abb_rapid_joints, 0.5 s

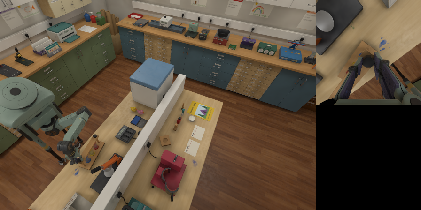R joints -43 114 69 100 62 104 -23, 662 -99 163, 0 0 -100, -66 -75 0, 29. Torso joints 588. Base. Camera 1410 -208 1384, -30 56 -77, 88 48 1
MoveAbsJ [-43.4,114.1,69.5,99.7,62.0,104.2,-22.7], vmax, fine, tool0;
g_MoveTo 29.0;
Set_torso [588.1];
Set_base [0.0,0.0,0.0];

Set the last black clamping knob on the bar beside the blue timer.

MoveAbsJ [-41.5,109.8,66.4,99.7,65.1,108.3,34.3], vmax, fine, tool0;
g_MoveTo 23.1;
Set_base [-0.1,0.2,0.0];
